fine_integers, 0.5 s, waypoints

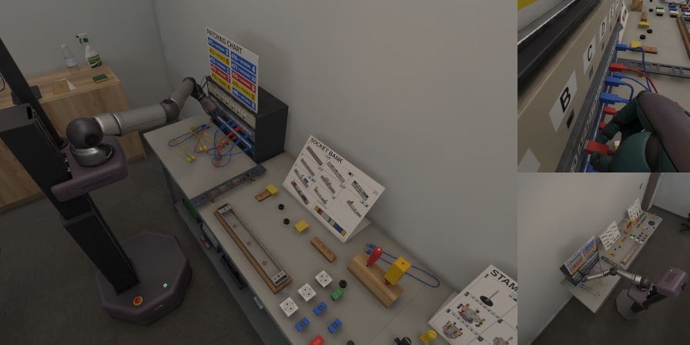R 729 239 943, 55 -1 -84, -5 -100 -2, 1, tips 14 37 123, 16 59 126, 7 45 63, -10 43 56, -22 42 51. Base. Camera 112 -1024 1842, 41 58 -70, 83 -56 2
72883,23920,94347,-30067,865,-8978,52,1415,3654,12337,1561,5880,12602,682,4531,6267,-1041,4338,5611,-2239,4200,5111,0,0,0

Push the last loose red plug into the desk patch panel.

74084,24238,94312,-30004,847,-9111,1,1848,6519,11008,2195,2552,10802,680,4531,6254,-1060,4237,5611,-2166,4197,5167,26,-52,-1
